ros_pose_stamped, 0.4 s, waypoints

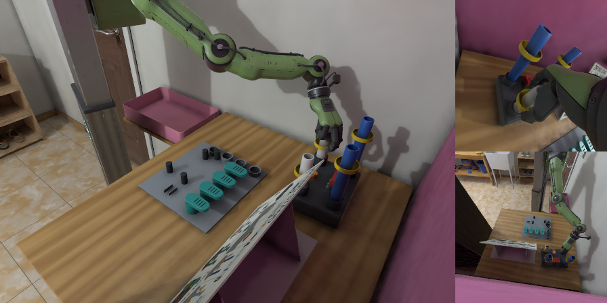R 425 -698 146, -3 -3 -100, -28 -96 4, 52, tips 14 10 124, 23 76 125, 7 77 126, -10 43 56. Base. Camera -214 -1139 662, 43 67 -61, 84 -53 0
pose: {position: {x: 0.4248, y: -0.6976, z: 0.1457}, orientation: {x: 0.990, y: -0.141, z: -0.010, w: 0.019}}
gripper: {position: 0.0520}
thumb: {thumb_x: 0.0139, thumb_y: 0.0096, thumb_z: 0.1238}
index: {index_x: 0.0233, index_y: 0.0764, index_z: 0.1252}
middle: {middle_x: 0.0068, middle_y: 0.0768, middle_z: 0.1255}
ring: {ring_x: -0.0099, ring_y: 0.0430, ring_z: 0.0561}
base: {forward: 0.0000, left: 0.0000, turn_left: 0.000}

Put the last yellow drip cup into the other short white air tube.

pose: {position: {x: 0.4252, y: -0.6974, z: 0.1437}, orientation: {x: 0.990, y: -0.137, z: -0.011, w: 0.019}}
gripper: {position: 0.0373}
thumb: {thumb_x: 0.0152, thumb_y: 0.0247, thumb_z: 0.1232}
index: {index_x: 0.0225, index_y: 0.0688, index_z: 0.1242}
middle: {middle_x: 0.0068, middle_y: 0.0699, middle_z: 0.1241}
ring: {ring_x: -0.0099, ring_y: 0.0431, ring_z: 0.0561}
